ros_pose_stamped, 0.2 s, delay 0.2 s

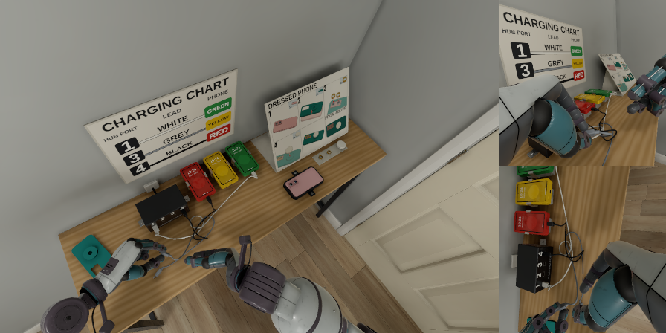R 645 -1 154, 60 72 -35, 14 -52 -84, 12, tips 21 36 153, 23 81 155, 8 54 93. L 720 80 116, -7 -64 -77, -69 59 -43, 0, tips 22 -46 153, 24 -70 155, 9 -56 79. Base. Camera 476 12 926, 38 -35 -86, -56 -83 9
right_pose: {position: {x: 0.6446, y: -0.0008, z: 0.1544}, orientation: {x: -0.816, y: 0.099, z: -0.311, w: 0.477}}
right_gripper: {position: 0.0117}
right_thumb: {thumb_x: 0.0213, thumb_y: 0.0356, thumb_z: 0.1528}
right_index: {index_x: 0.0233, index_y: 0.0812, index_z: 0.1549}
right_middle: {middle_x: 0.0085, middle_y: 0.0542, middle_z: 0.0931}
left_pose: {position: {x: 0.7204, y: 0.0804, z: 0.1156}, orientation: {x: 0.338, y: -0.877, z: 0.302, w: 0.155}}
left_gripper: {position: 0.0000}
left_thumb: {thumb_x: 0.0218, thumb_y: -0.0456, thumb_z: 0.1530}
left_index: {index_x: 0.0243, index_y: -0.0700, index_z: 0.1549}
left_middle: {middle_x: 0.0090, middle_y: -0.0560, middle_z: 0.0790}
base: {forward: 0.0000, left: 0.0000, turn_left: 0.000}

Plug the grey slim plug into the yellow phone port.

right_pose: {position: {x: 0.6536, y: 0.0071, z: 0.1282}, orientation: {x: -0.814, y: 0.103, z: -0.307, w: 0.483}}
right_gripper: {position: 0.0113}
right_thumb: {thumb_x: 0.0205, thumb_y: 0.0361, thumb_z: 0.1528}
right_index: {index_x: 0.0228, index_y: 0.0808, index_z: 0.1542}
right_middle: {middle_x: 0.0084, middle_y: 0.0543, middle_z: 0.0933}
left_pose: {position: {x: 0.7166, y: 0.0654, z: 0.1227}, orientation: {x: 0.232, y: -0.895, z: 0.356, w: 0.137}}
left_gripper: {position: 0.0001}
left_thumb: {thumb_x: 0.0227, thumb_y: -0.0537, thumb_z: 0.1508}
left_index: {index_x: 0.0253, index_y: -0.0617, index_z: 0.1521}
left_middle: {middle_x: 0.0090, middle_y: -0.0554, middle_z: 0.0796}
base: {forward: 0.0000, left: 0.0001, turn_left: 0.000}
